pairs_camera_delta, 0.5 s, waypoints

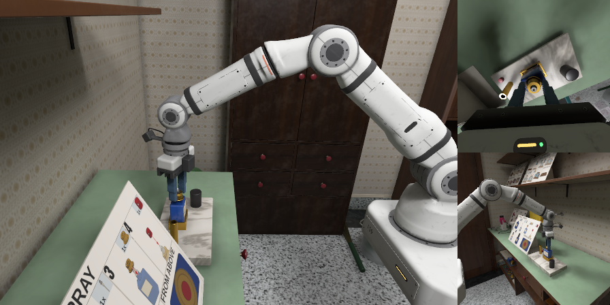R -137 107 831, -4 91 41, 37 -37 85, 35. Camera 573, 4 -91 -41

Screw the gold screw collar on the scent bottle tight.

position x=+0 y=-1 z=+0 rotation rx=+0.0 ry=+0.2 rz=+0.1 grip=-35
